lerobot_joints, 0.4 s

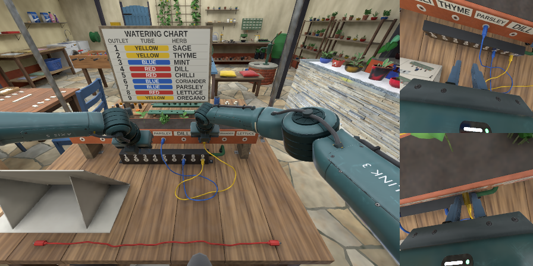R joints 91 -1 -113 46 84 -56 54, 677 -21 145, 46 0 -89, 0 -100 0, 25. L joints 102 46 -113 104 -113 60 -113, 559 210 192, 50 0 -87, 0 -100 0, 25. Torso joints 487. Base. Head 0 35. Camera 117 0 581, 82 0 -58, 0 -100 0
{"right_j1.pos": 90.5, "right_j2.pos": -0.6, "right_j3.pos": -113.3, "right_j4.pos": 45.8, "right_j5.pos": 84.5, "right_j6.pos": -55.8, "right_j7.pos": 53.8, "right_grip.pos": 23, "left_j1.pos": 102.2, "left_j2.pos": 45.6, "left_j3.pos": -113.1, "left_j4.pos": 103.7, "left_j5.pos": -113.2, "left_j6.pos": 59.6, "left_j7.pos": -112.8, "left_grip.pos": 23, "t1.pos": 486.9, "forward.pos": 0.0, "left.pos": 0.0, "turn_left.pos": 0.0, "pan.pos": -0.1, "tilt.pos": 35.4}

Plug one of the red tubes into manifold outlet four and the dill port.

{"right_j1.pos": 93.2, "right_j2.pos": 1.5, "right_j3.pos": -113.1, "right_j4.pos": 51.3, "right_j5.pos": 83.8, "right_j6.pos": -57.3, "right_j7.pos": 56.8, "right_grip.pos": 23, "left_j1.pos": 102.2, "left_j2.pos": 45.6, "left_j3.pos": -113.1, "left_j4.pos": 103.8, "left_j5.pos": -113.2, "left_j6.pos": 59.6, "left_j7.pos": -112.8, "left_grip.pos": 23, "t1.pos": 486.9, "forward.pos": 0.2, "left.pos": 0.0, "turn_left.pos": 0.0, "pan.pos": -0.2, "tilt.pos": 35.4}
